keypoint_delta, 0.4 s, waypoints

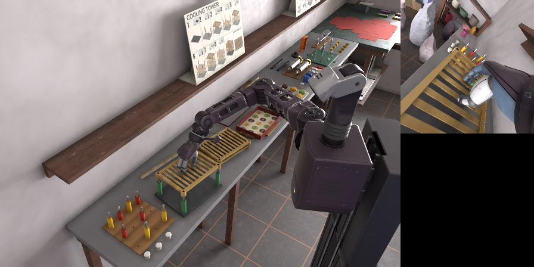R -38 953 1010, -1 100 -1, -70 -2 -71, 35, tips 11 16 104, 19 63 105, 5 65 105, -8 36 48, -18 35 43. Base. Camera 1090, 0 61 79, 100 -1 0

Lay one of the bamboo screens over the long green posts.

R500522500490500489510500511t504527491i499488497m499486496r500500501l500500501 B500500500
